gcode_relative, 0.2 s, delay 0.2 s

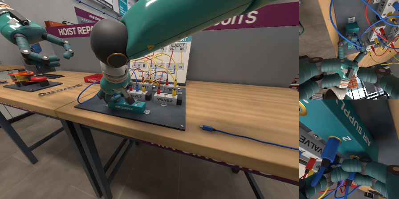R 553 126 905, 67 27 -69, -60 74 -29, 0, tips 0 -8 130, 12 -1 129, -12 13 132. L 527 263 1032, -3 -75 -67, 90 -31 31, 20, tips 0 19 129, 12 -18 131, -12 -18 130. Base. Head 0 26. Camera 200 0 1058, 90 0 -43, 0 -100 0

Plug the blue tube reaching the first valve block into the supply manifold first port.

T1 G91 G1 X-0.2 Y-0.4 Z-5.2 A-1.6 B4.1 C-0.1 S0.6
T2 G91 G1 X0.0 Y0.0 Z0.0 A0.0 B0.0 C0.0 S19.9
